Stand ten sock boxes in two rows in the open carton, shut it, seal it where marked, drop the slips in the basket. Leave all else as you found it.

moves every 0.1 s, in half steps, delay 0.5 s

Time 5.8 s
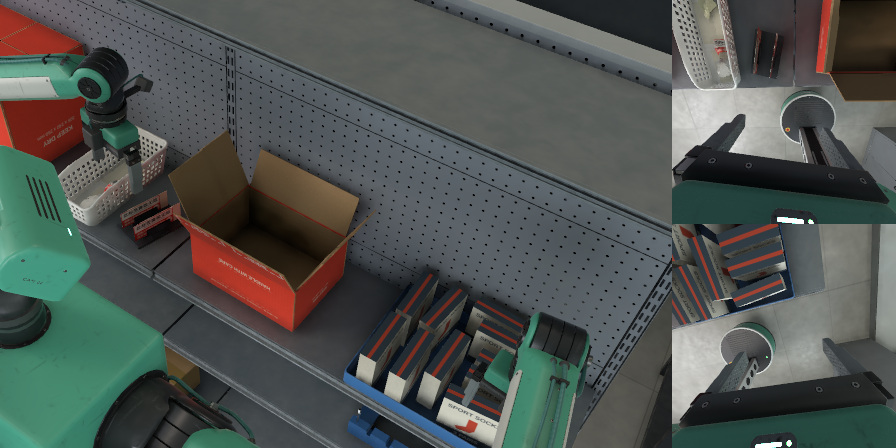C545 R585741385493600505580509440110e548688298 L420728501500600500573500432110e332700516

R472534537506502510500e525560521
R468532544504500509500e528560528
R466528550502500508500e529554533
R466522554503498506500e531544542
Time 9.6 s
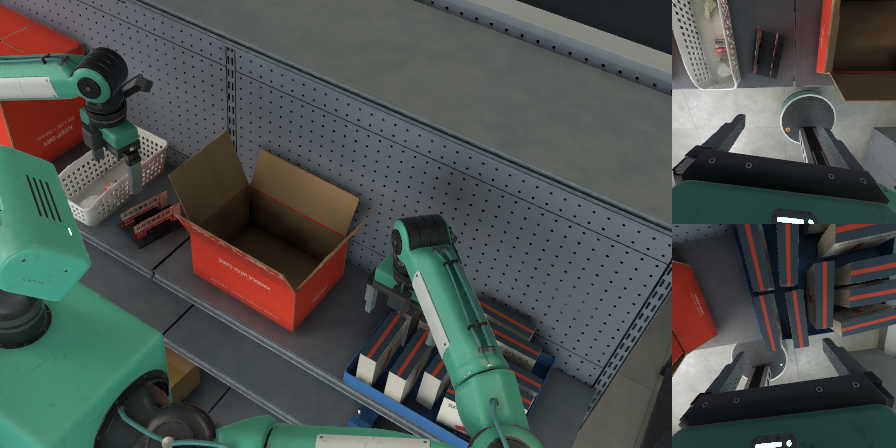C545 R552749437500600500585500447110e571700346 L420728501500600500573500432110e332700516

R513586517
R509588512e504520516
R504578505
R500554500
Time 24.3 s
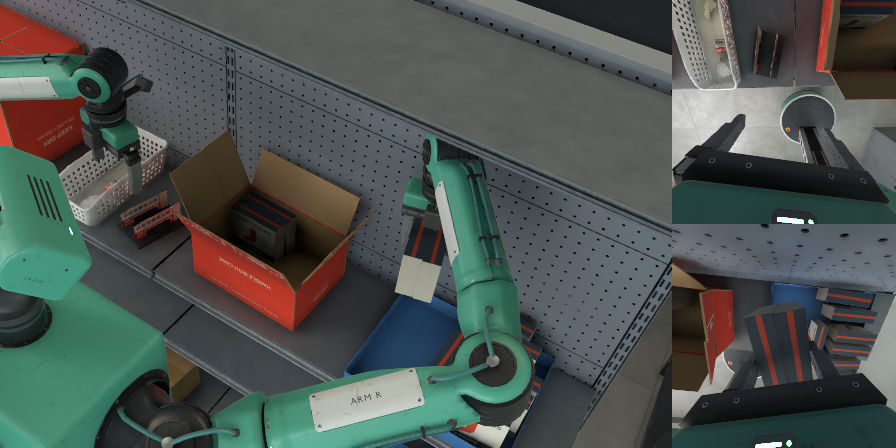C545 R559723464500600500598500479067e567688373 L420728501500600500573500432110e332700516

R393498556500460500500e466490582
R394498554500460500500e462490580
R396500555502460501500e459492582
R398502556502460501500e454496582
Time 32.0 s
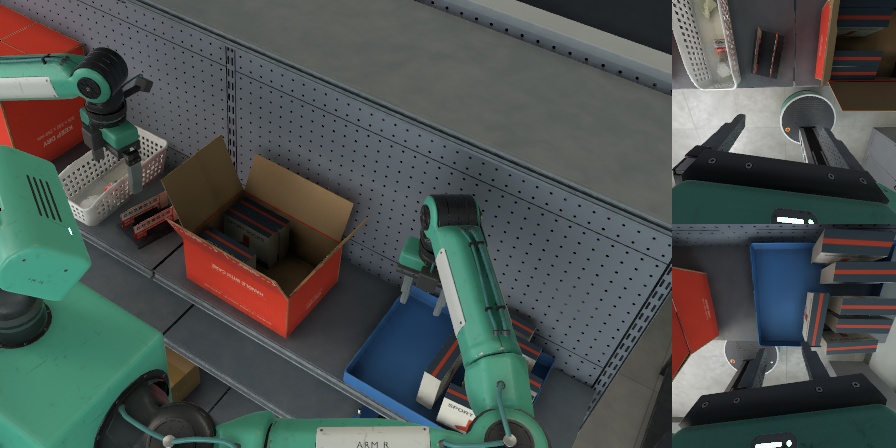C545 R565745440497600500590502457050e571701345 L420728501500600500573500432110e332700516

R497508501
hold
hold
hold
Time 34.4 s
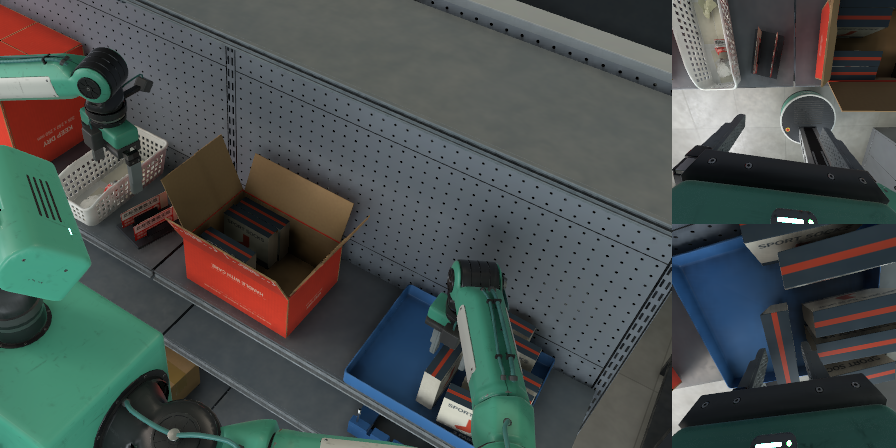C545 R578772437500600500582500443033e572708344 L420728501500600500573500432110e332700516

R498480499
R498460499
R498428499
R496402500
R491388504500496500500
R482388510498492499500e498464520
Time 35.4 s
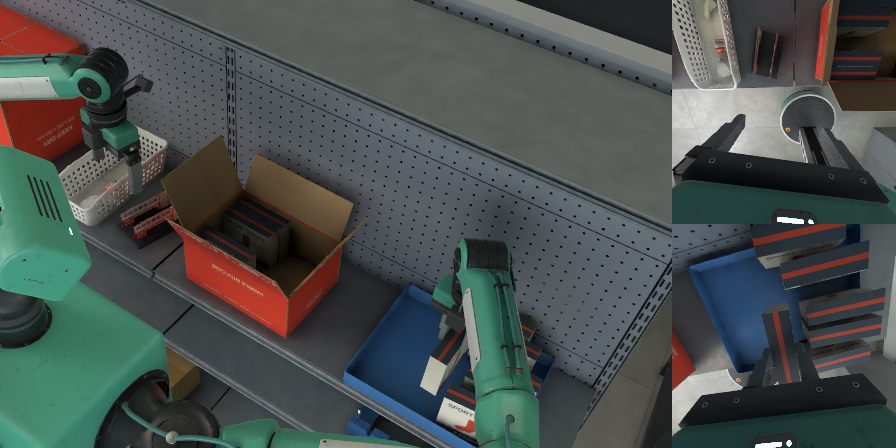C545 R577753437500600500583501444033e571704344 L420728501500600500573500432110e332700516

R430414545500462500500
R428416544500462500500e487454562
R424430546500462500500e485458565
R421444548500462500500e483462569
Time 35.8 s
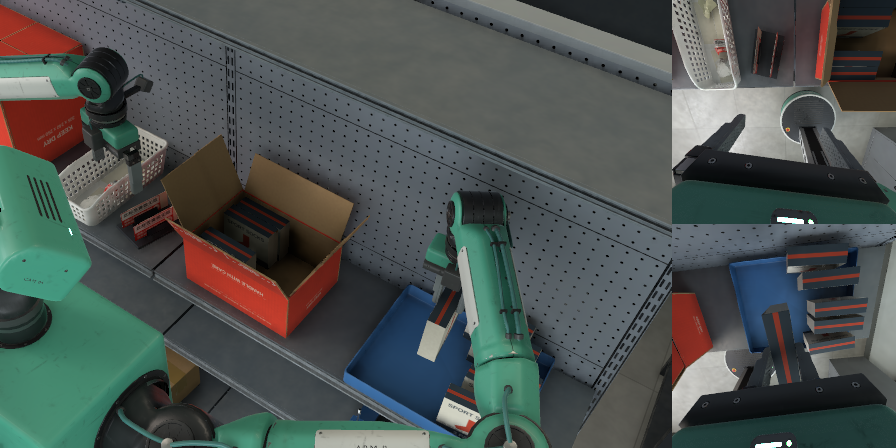C545 R567731445500600500593500463033e570696351 L420728501500600500573500432110e332700516

R414466556500462500500e481470577
R406482561502462501500e479478580
R403496563502464501500e475482583
R403498563500462500500e471484585
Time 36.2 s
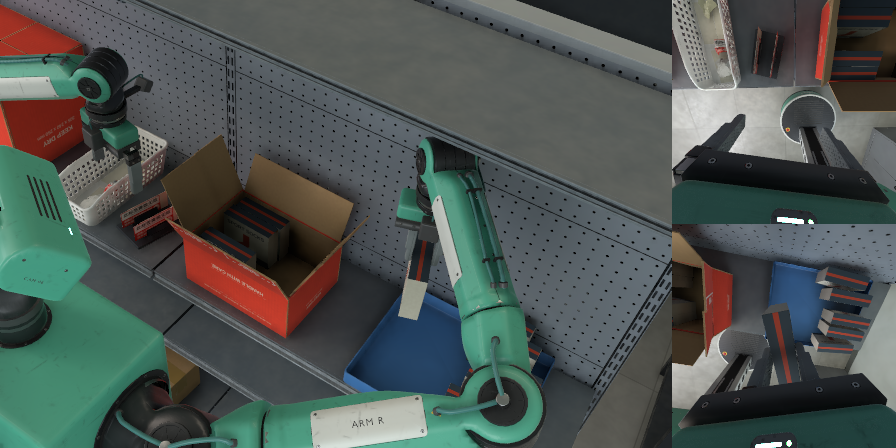C545 R554717453500600500599500486033e568687364 L420728501500600500573500432110e332700516

R401498562500462500500e466486589
R402498561502462501500e462490589
R404502562503462499500e457490586
R405506560501462498500
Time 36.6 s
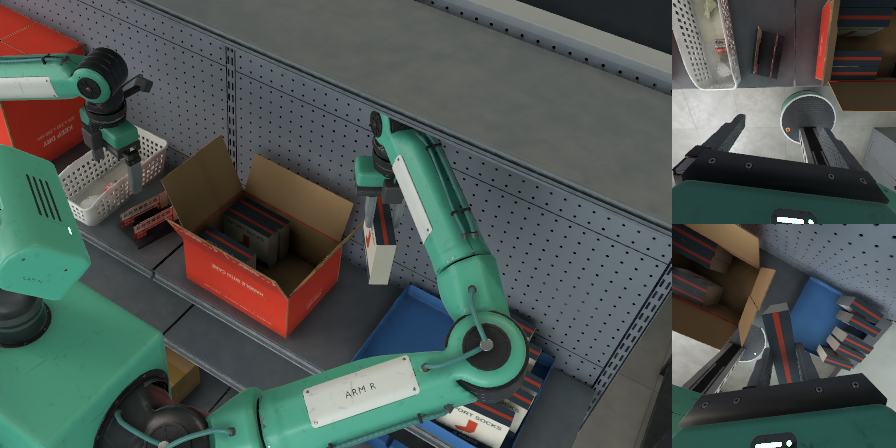C545 R535713466500600500599500513033e564681380 L420728501500600500573500432110e332700516

R408518558500464500500
R411532557502464501500
R414544556502462501500e453518577
R418548554500462500500e450520573
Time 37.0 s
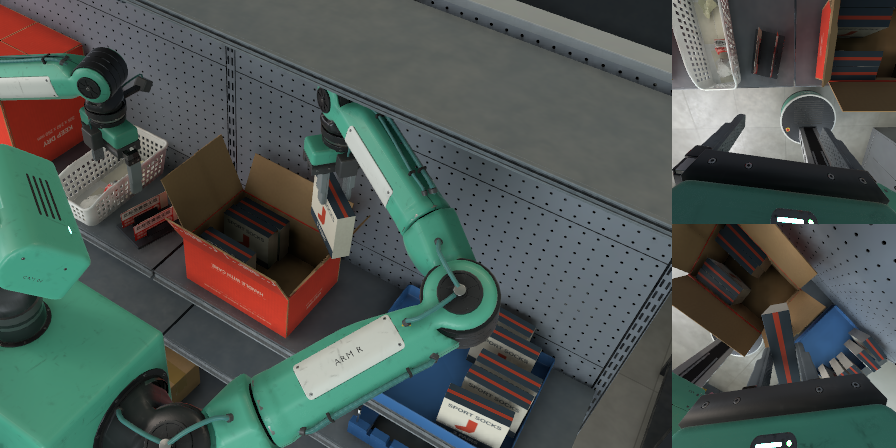C545 R515713479500600500591500540033e556678398 L420728501500600500573500432110e332700516

R416550553500464500500e446522573
R418550549502464501500
R435544540502472501500
R455538529502480501500
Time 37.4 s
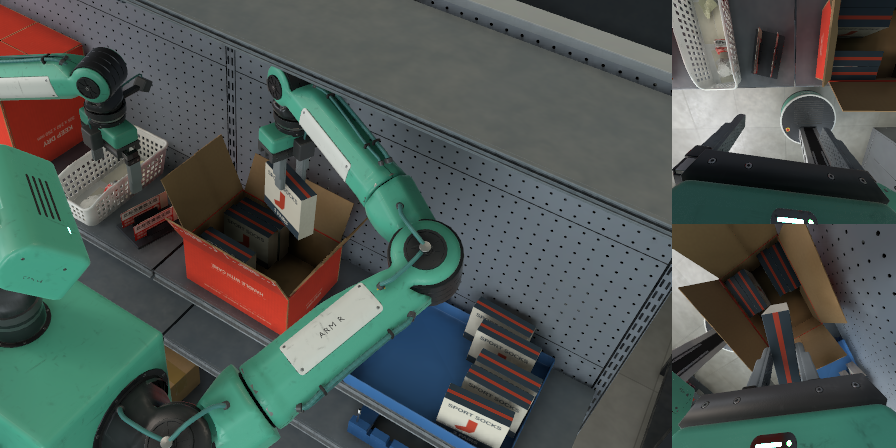C545 R496719492500600500577500563033e546680415 L420728501500600500573500432110e332700516

R478526515502488501500
R492514502
hold
hold
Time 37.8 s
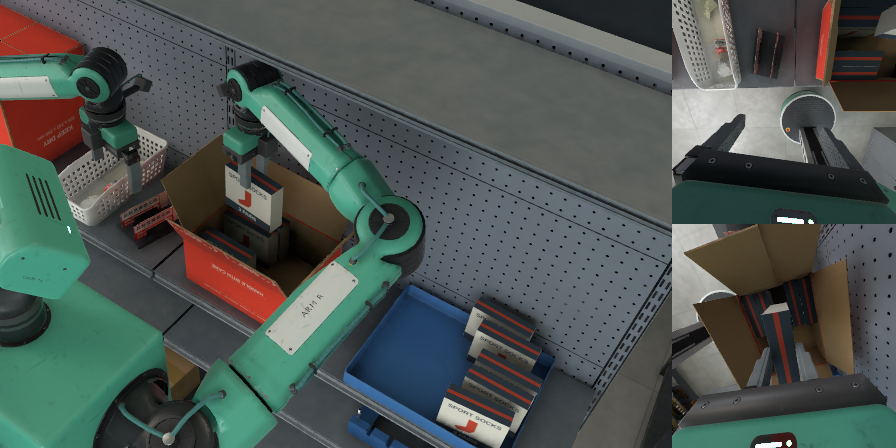C545 R480730503500600499559500580033e536685428 L419728501500600500573500432110e332700516

hold
hold
hold
R502498497
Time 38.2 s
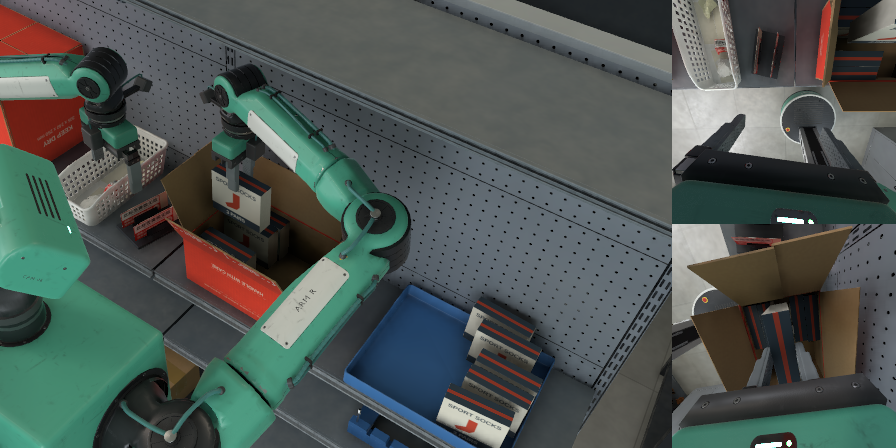C545 R477734505500600500555500584033e534688431 L420728501500600500573500432110e332700516

R504500493
hold
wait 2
R499506497
R502518497
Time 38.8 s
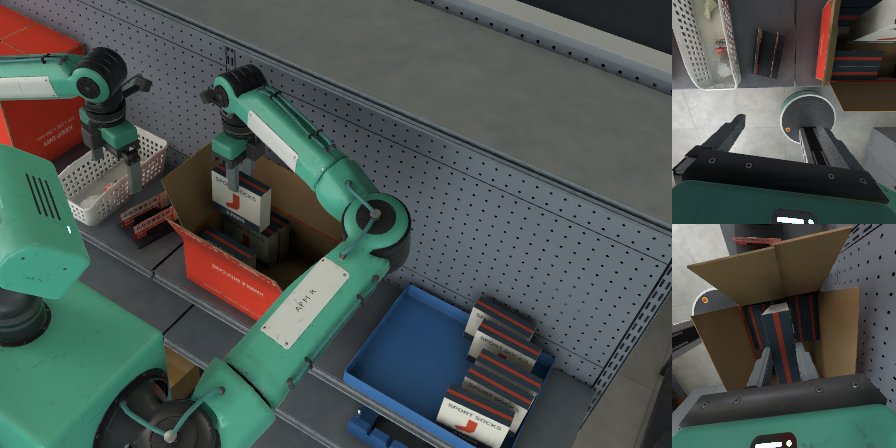C545 R477734505500600500555500583033e534688431 L419728501500600500573500432110e332700516

R502534497
R502544497e504522505
R500552496e500520507
R499554497
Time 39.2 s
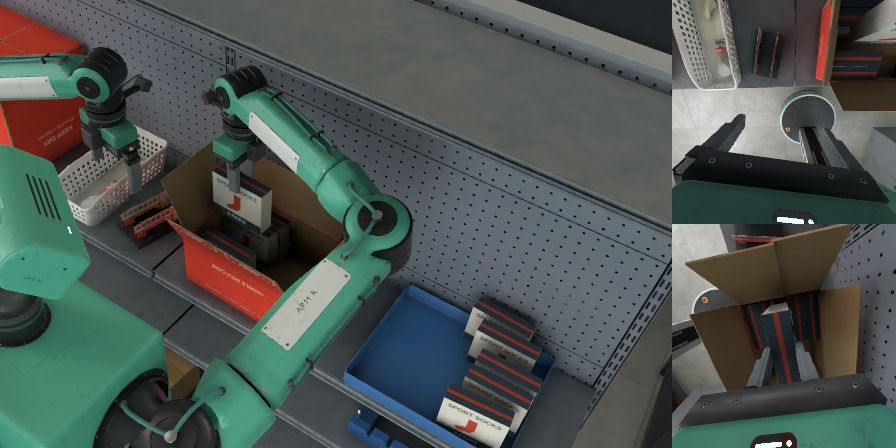C545 R477735505500600500555500583033e534688431 L419728501500600500573500432110e332700516

R499562497
R498568499
R496574500
R496574500
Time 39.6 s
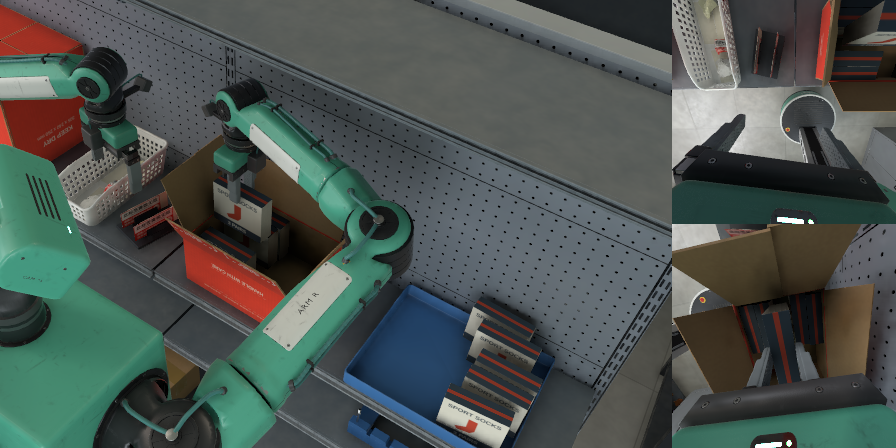C545 R477744505500600500555500583033e535692431 L420728501500600500573500432110e332700516

R496558500e494526510
R497542498e496520507
R499518497
hold
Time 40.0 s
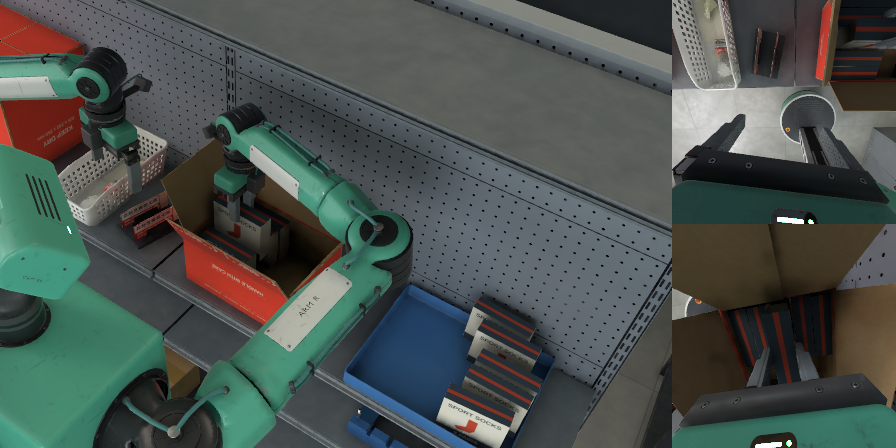C545 R477759505500600500555500583033e536700433 L420728501500600500573500432110e332700516

hold
hold
R501496498500500500510
R501498498500500500506
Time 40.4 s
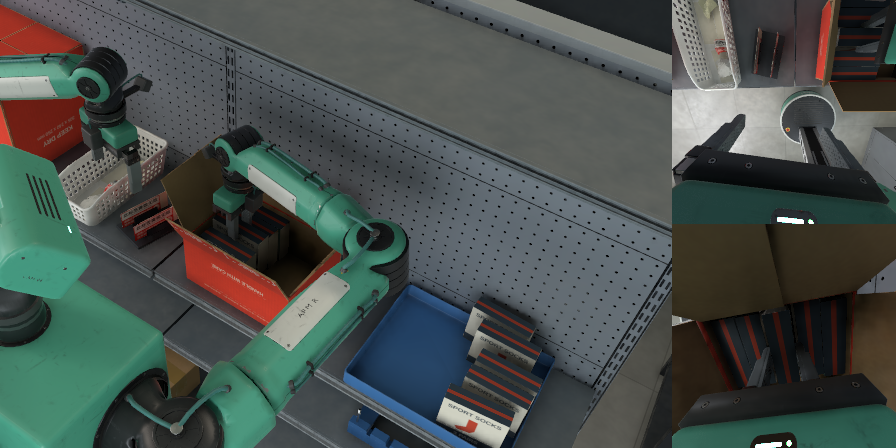C545 R476768506500600500555500584033e536705434 L419728501500600500573500432110e332700516

R499498497
hold
hold
hold
R502496497
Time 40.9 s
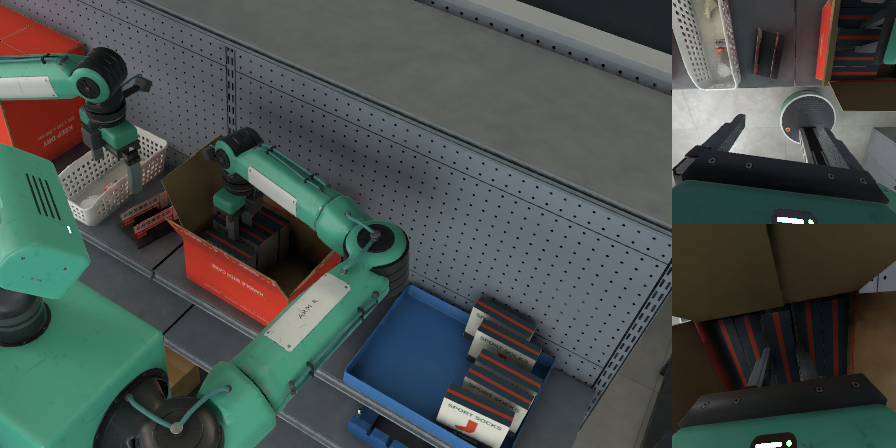C545 R476768506500600500555500583033e536705434 L420728501500600500573500432110e332700516

R502486497
R503474495
R511450490
R522430483
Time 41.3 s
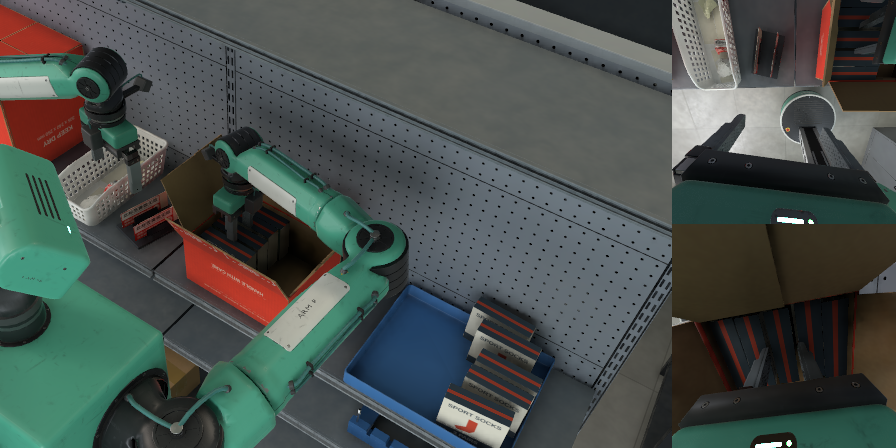C545 R476768506500600500555500583039e536705434 L419728501500600500573500432110e332700516

R542420471e526456467
R561420459500500500540
R573424450500500500540
R578426446500500500540
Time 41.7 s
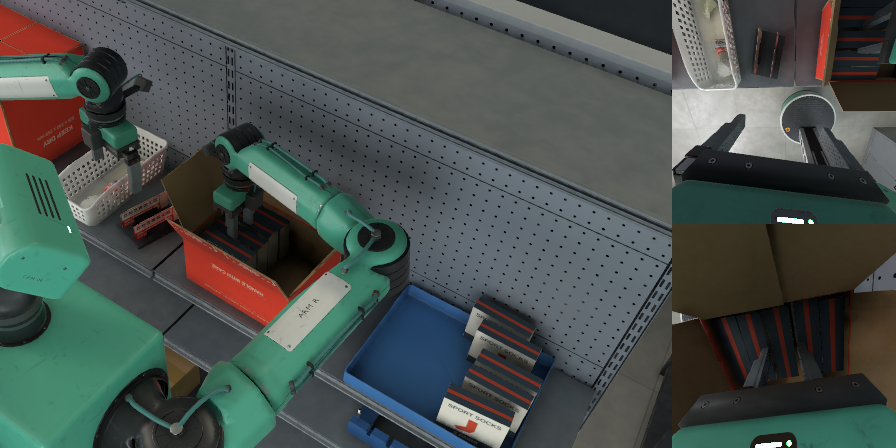C545 R477763505500600500555500583039e537702433 L419728501500600500573500432110e332700516

R582430444
R583434445e543472430
R586450444498498499500
R590466441
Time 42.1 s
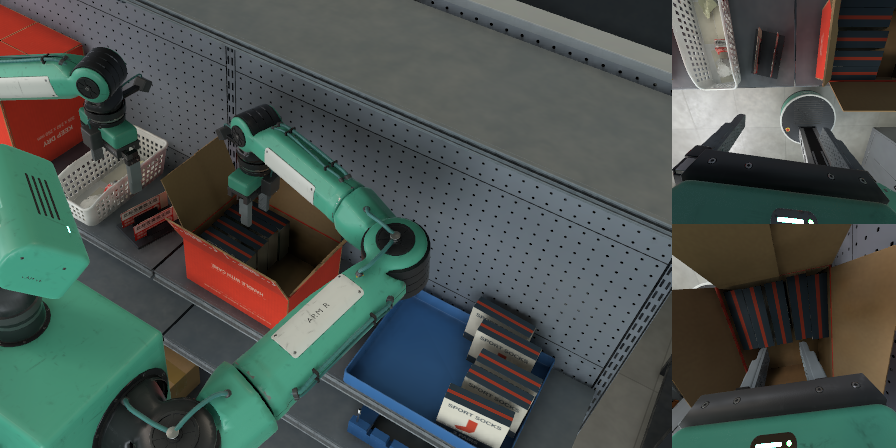C545 R488747498500600500555500583066e545694423 L419728501500600500573500432110e332700516

R597482437
R599494438e544512417
R603500435e541516415
R601500434501500498500e534514414
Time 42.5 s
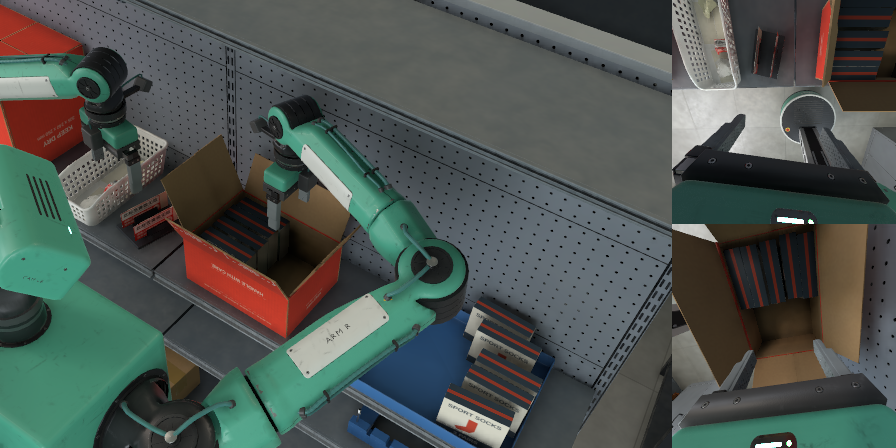C545 R505734487500600500555500584085e554689408 L420728501500600500573500432110e332700516

R597500437
R597500437
R597508437498498499500
R597516437e516520426
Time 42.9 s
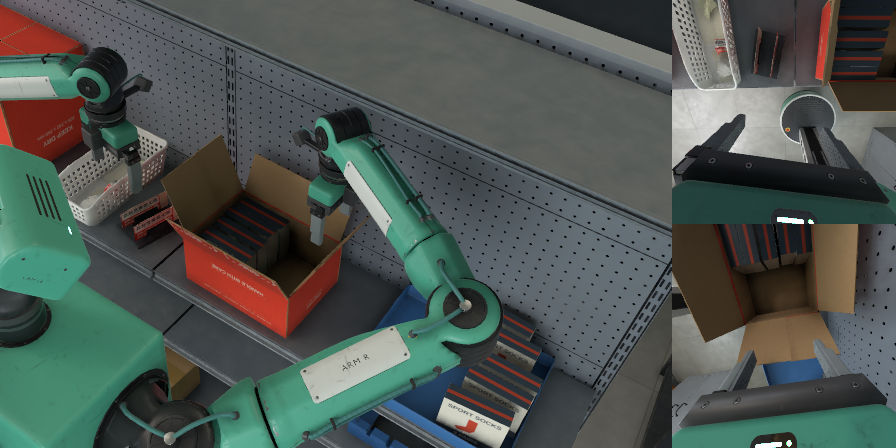C545 R529732473499600500554500584085e564691390 L420728501500600500573500432110e332700516

R597522437
R597524437
R597528437
R597528437
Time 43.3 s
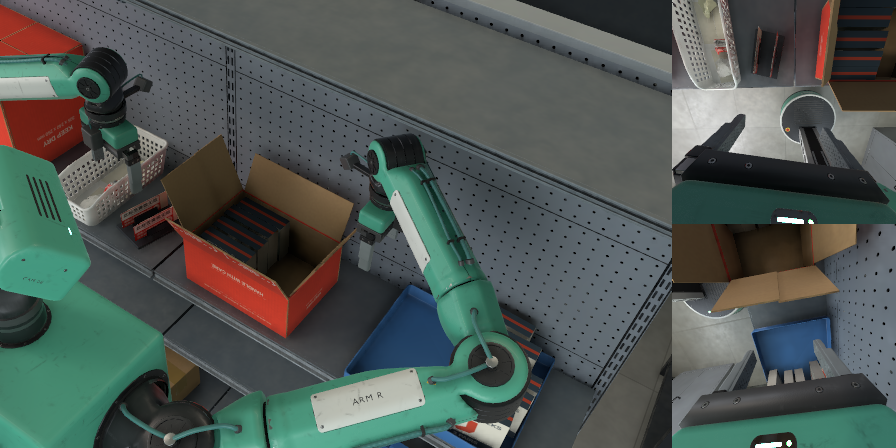C545 R546733461500600500554500584085e569696372 L420728501500600500573500432110e332700516

R595528437e500518440
R595526437e498512448
R595526437501498498500
R592528438
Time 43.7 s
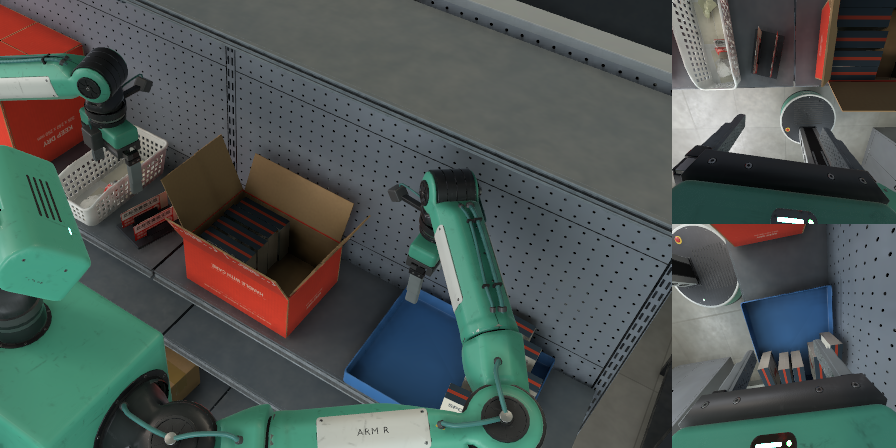C545 R567738448499600500553500585085e572701357 L420728501500600500573500432110e332700516

R591528440
R583528445
R562534458
R540538472
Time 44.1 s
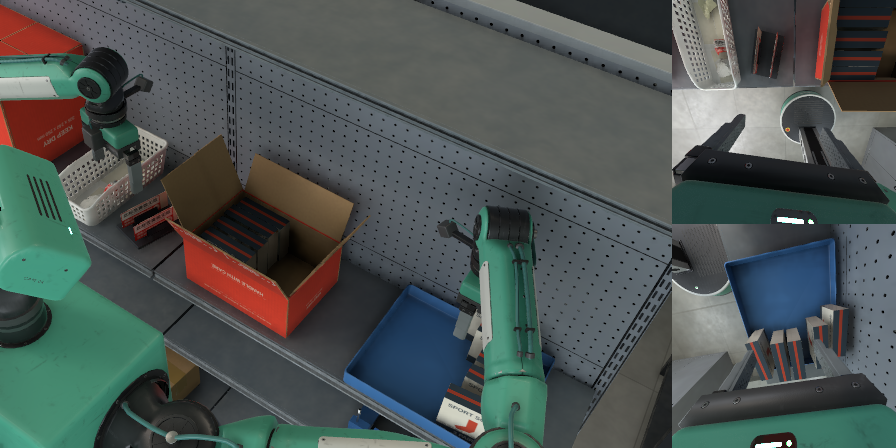C545 R590745434499600500553500585085e571705344 L420728501500600500573500432110e332700516

R516532489
R502520497
R496508500
hold
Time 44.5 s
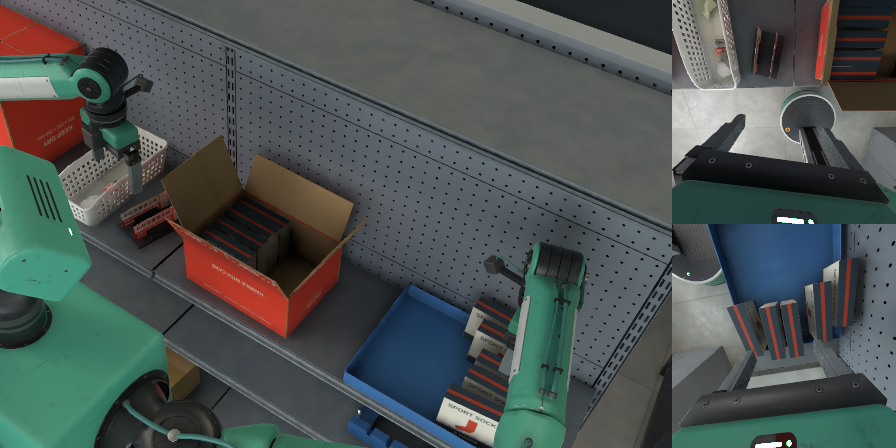C545 R604751424499600501553500585085e571709338 L420728501500600500573500432110e332700516

hold
hold
R498498499
hold
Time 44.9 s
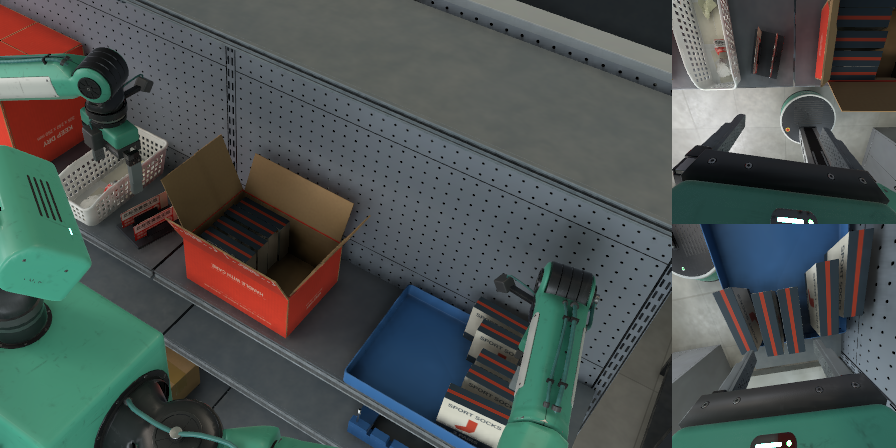C545 R607757423499600500553500585085e570710337 L420728501500600500573500432110e332700516

R495498501
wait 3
R491510504
R481524509e503498511
R473544514
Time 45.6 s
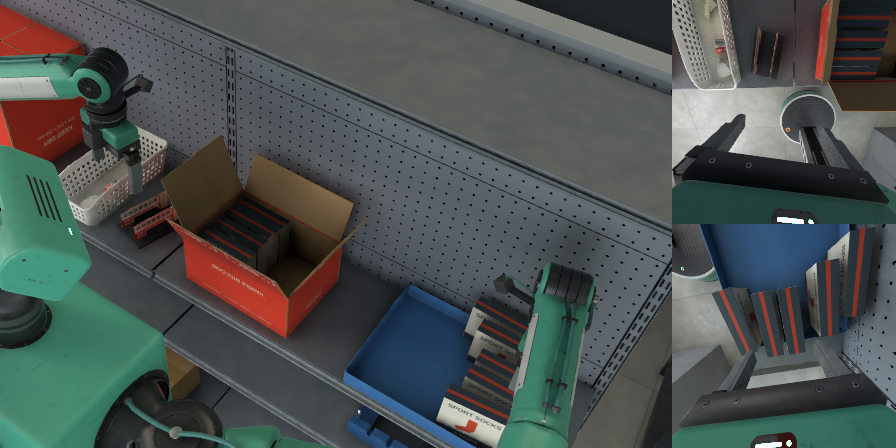C545 R607757423500600500553500585085e570710337 L420728501500600500573500432110e332700516

R473554514
R479562508
R489556503
R496542500500500500500
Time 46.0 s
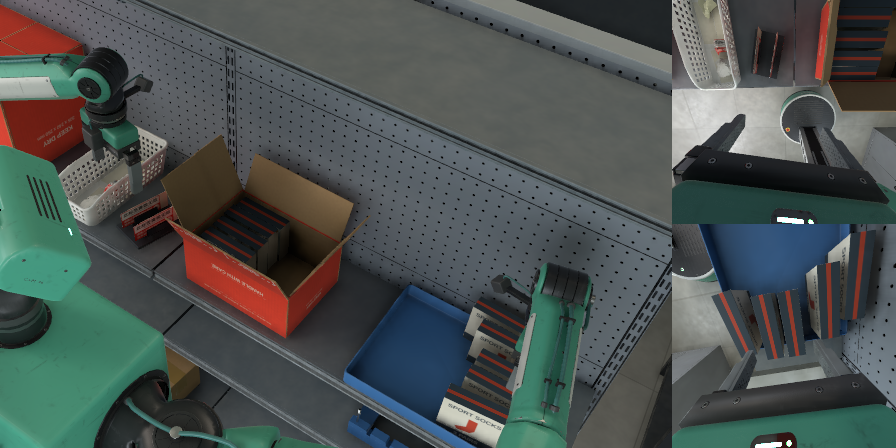C545 R605759424500600500553500585085e571711337 L420728501500600500573500432110e332700516

R497526498
R497510501
hold
hold
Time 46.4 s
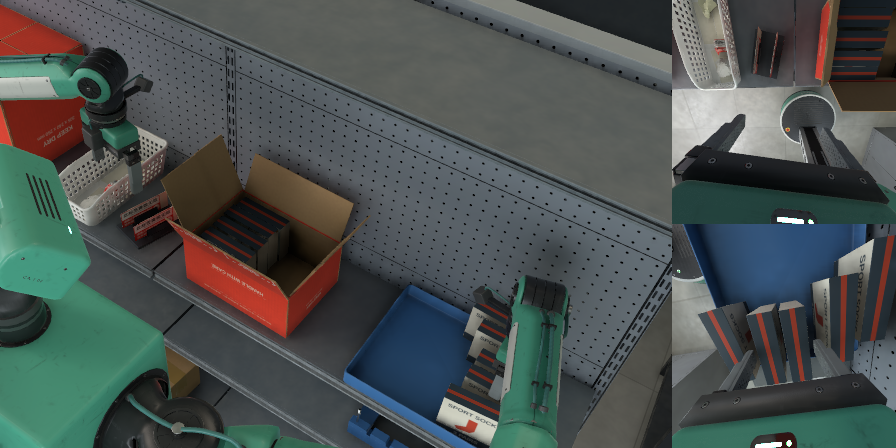C545 R601772426500600500553500585085e571713337 L420728501500600500573500432110e332700516

R498496499500500500479
hold
hold
hold
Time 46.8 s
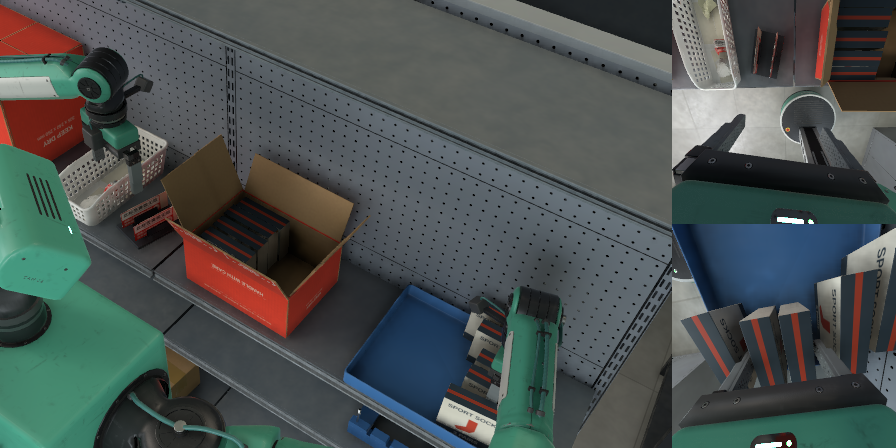C545 R601776426500600500553500585085e571714338 L420728501500600500573500432110e332700516

hold
hold
R497480498500500500507
R497458498
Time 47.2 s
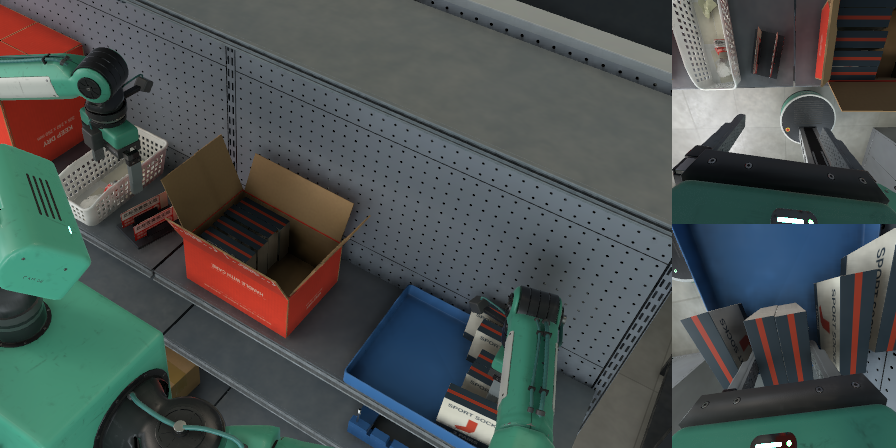C545 R601776426500600500553500585067e571714338 L420728501500600500573500432110e332700516

R497426501
R495404501e499472506
R488392505
R480394511
R459406527
R437422540
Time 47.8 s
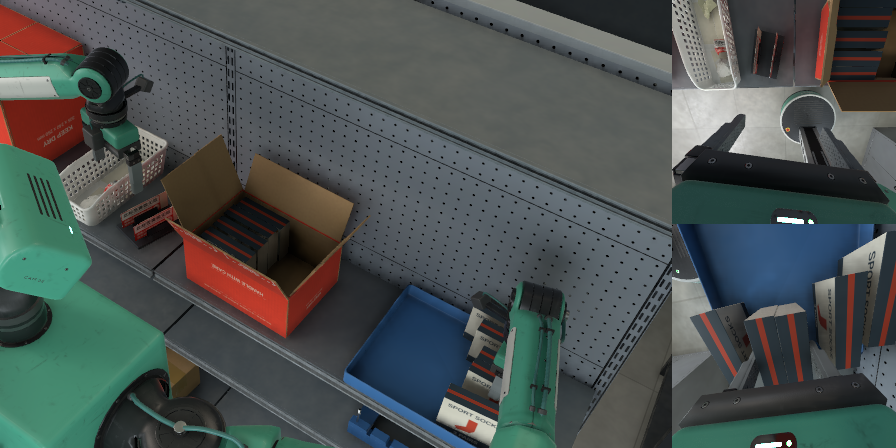C545 R601766426499600500553500585067e571713337 L420728501500600500573500432110e332700516

R421434548
R413434553
R412438555500502500500e501466554
R412438555
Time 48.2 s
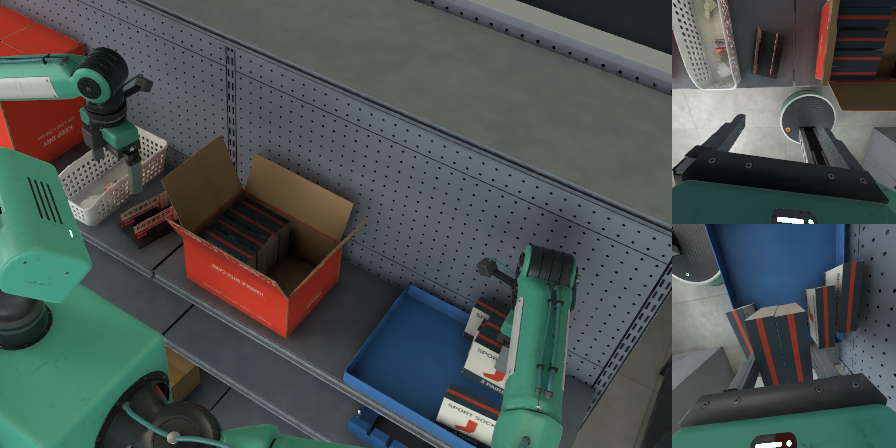C545 R597748429499600500553500585067e571707340 L420728501500600500573500432110e332700516

R411438557
R412438555
R411438557e489460570
R412444555e485458573
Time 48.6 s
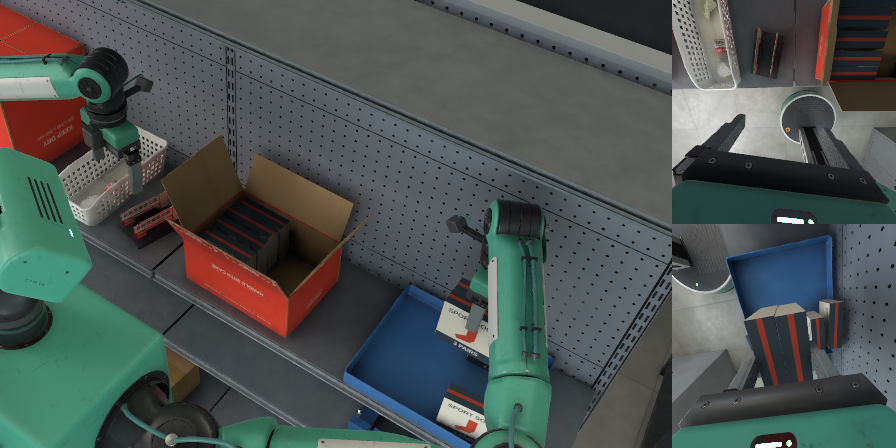C545 R581735440500600500553500585067e571702349 L420728501500600500573500432110e332700516

R411456557e483464573
R408470558e481470577
R405484560
R403492563
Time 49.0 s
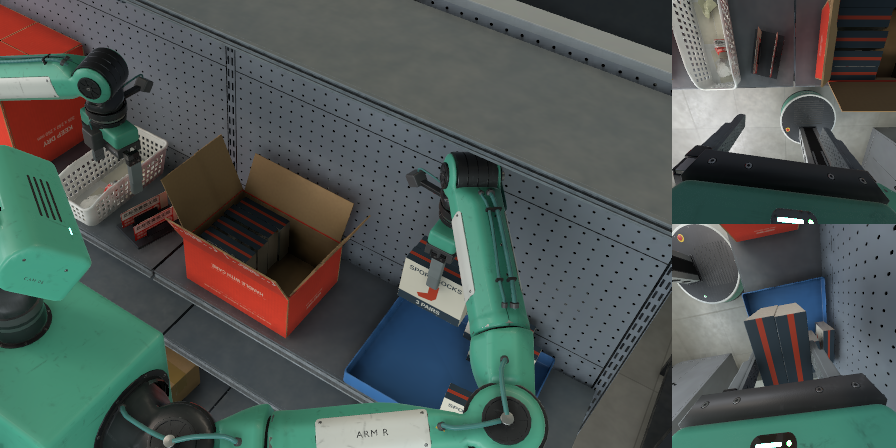C545 R563723452500600500554500584067e570694363 L420728501500600500573500432110e332700516

R403496563500502500500
R401496562e465480584
R402496561e459480585
R404500562502500501500e456482583
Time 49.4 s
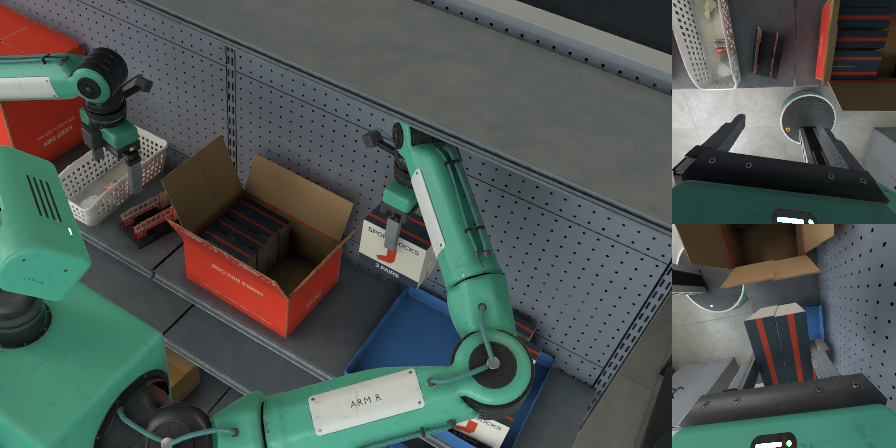C545 R544716464500600500554500584067e566687377 L420728501500600500573500432110e332700516

R411510557e457490577
R423528548
R442556536
R462576526
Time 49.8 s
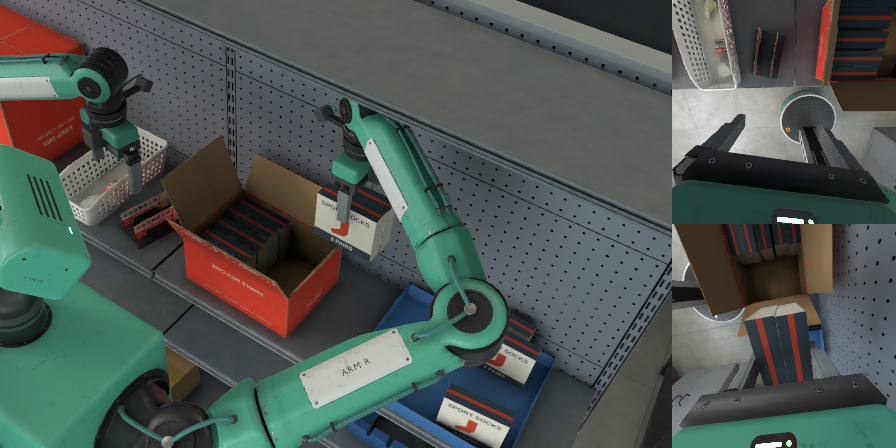C545 R522716480500600499554500584067e560684395 L420728501500600500573500432110e332700516

R476578516
R484566507500502500500e499530518
R493542500e499516509
R497518498
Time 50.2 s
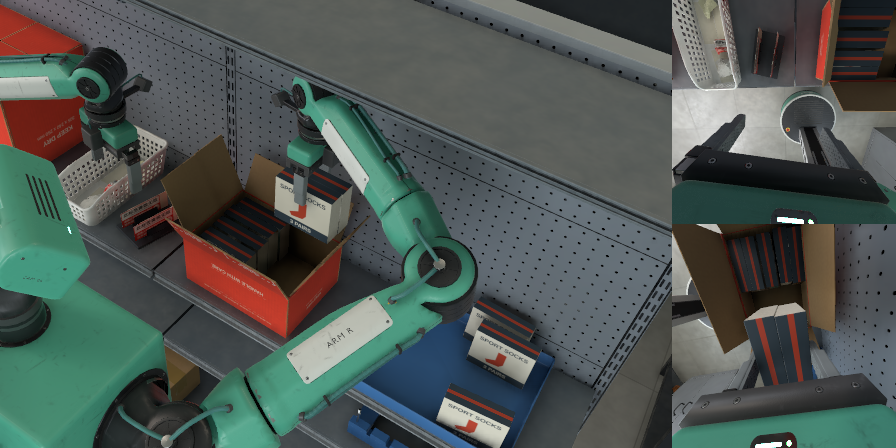C545 R508723489500600500555500584067e552684408 L419728501500600500573500432110e332700516

R499504497
hold
hold
hold
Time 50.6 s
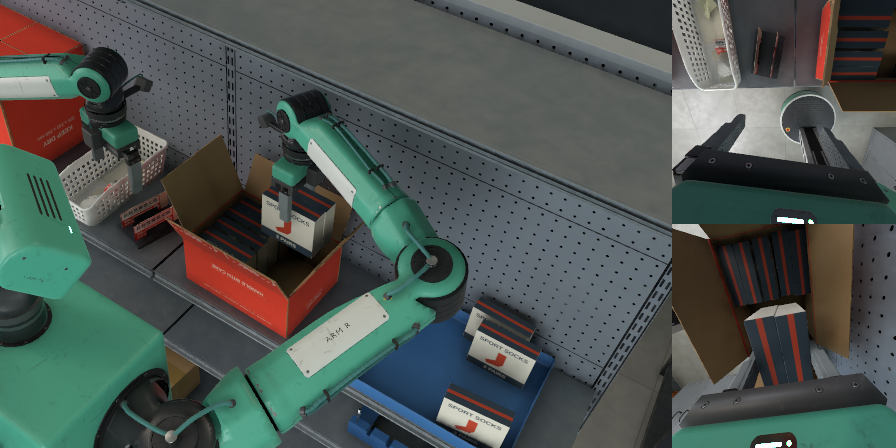C545 R504737492500600500555500583067e552690412 L420728501500600500573500432110e332700516

R502506501506500497500
R505516507513500494500
R511532513519498488500
R513542517522498485500
R509548512519500488500
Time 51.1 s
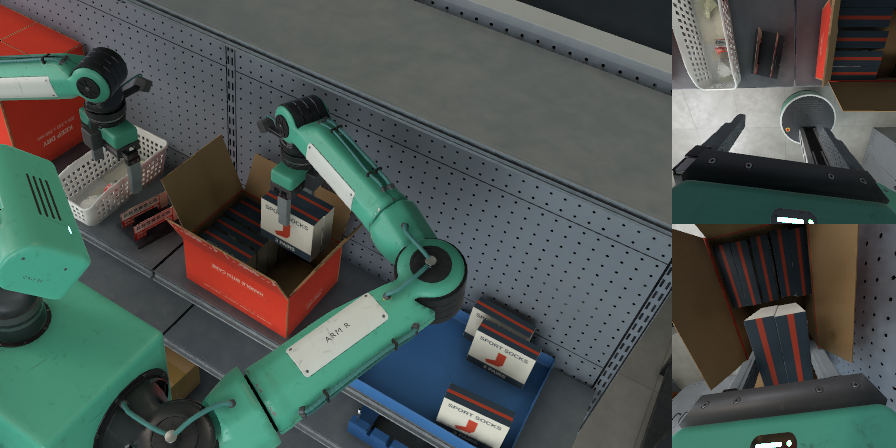C545 R504738492500600500555500583067e552690412 L420728501500600500573500432110e332700516

R506552506511500493500e503518502
R502560501
R502566501503500499500
R500572500
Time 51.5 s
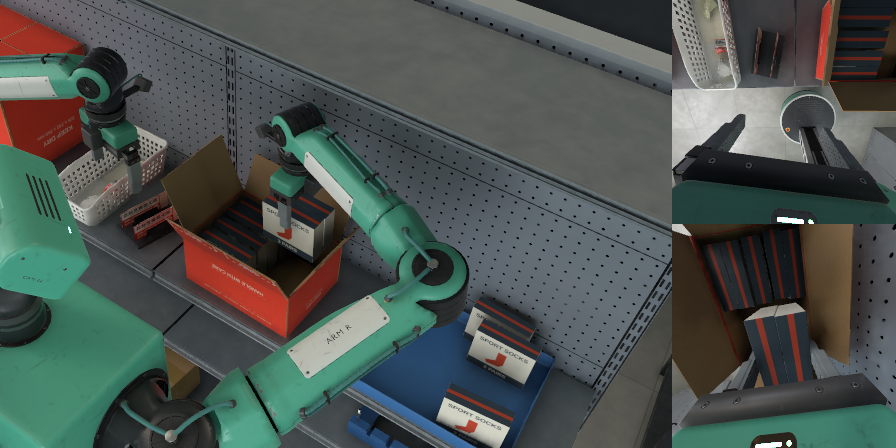C545 R506743495506599510554488583067e554693411 L420728501500600500573500432110e332700516

R503574499
R502564501
R503546502e497522510
R502526504
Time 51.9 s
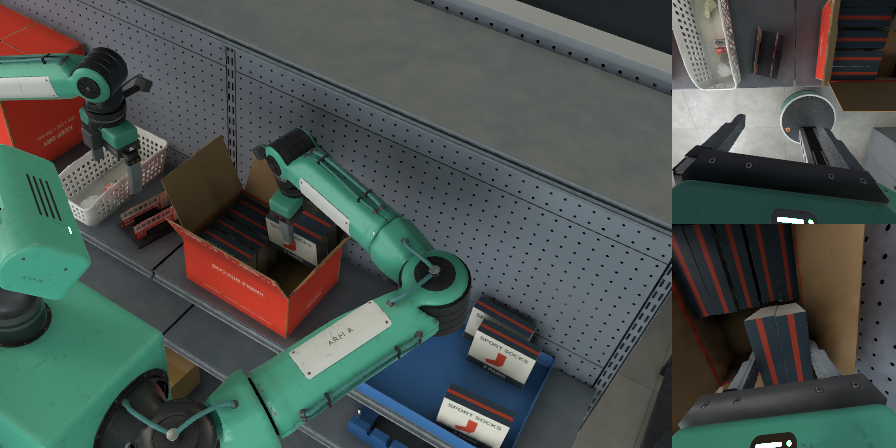C545 R507756496511598517553480582067e555698411 L420728501500600500573500432110e332700516

R503514502
hold
hold
hold
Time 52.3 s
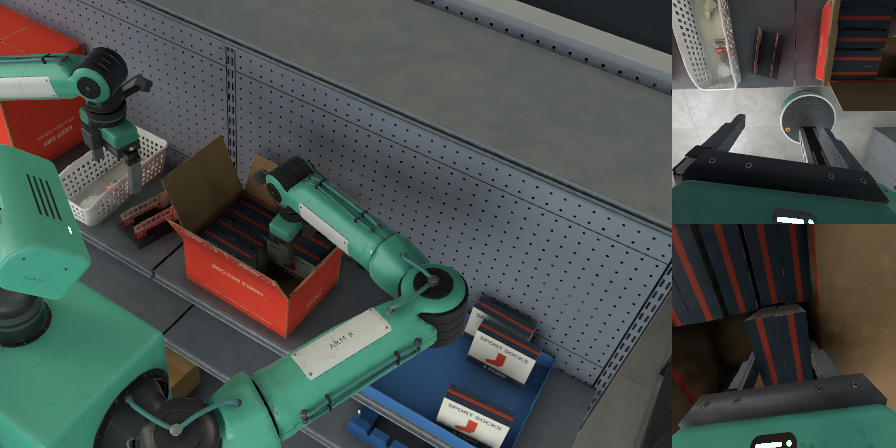C545 R507770497511598517553479582067e555705412 L420728501500600500573500432110e332700516

R499496497500500500510
R499496497500500500506
hold
hold
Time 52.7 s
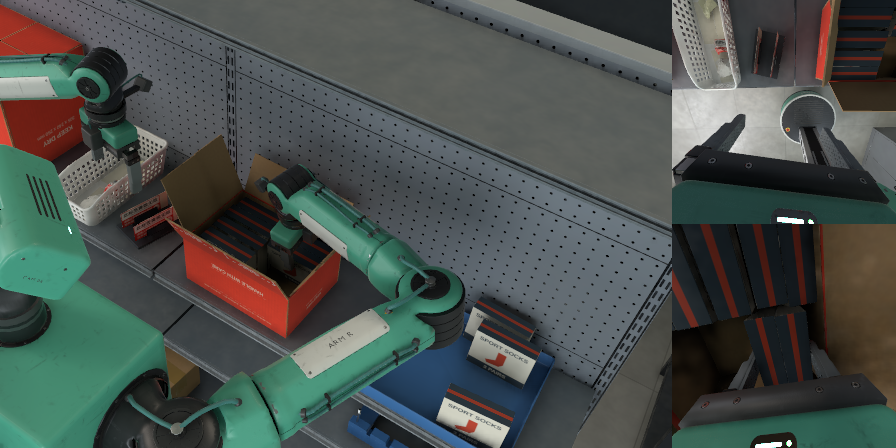C545 R508774498511598517553480582067e555706413 L420728501500600500573500432110e332700516

R500494496
R499486495
R497470494
R493452489
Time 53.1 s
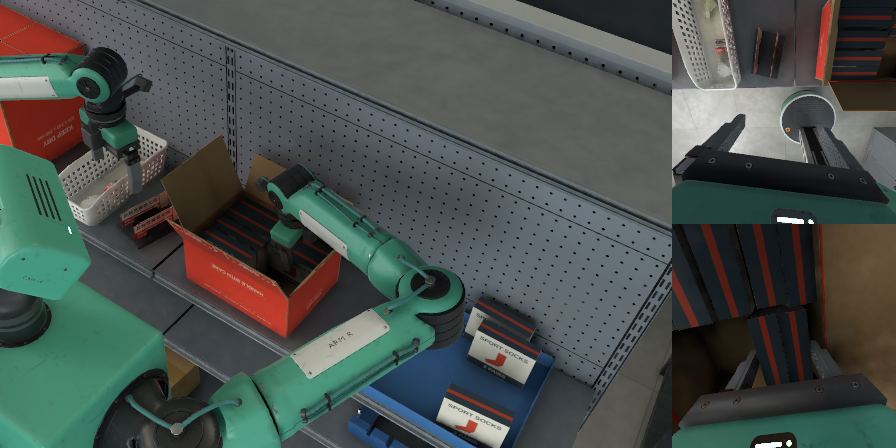C545 R508773498511598517553480582073e555706413 L420728501500600500573500432110e332700516

R489436487
R488422486501500498500e496458495
R491410488e494452494
R498400492503500499500e494450490
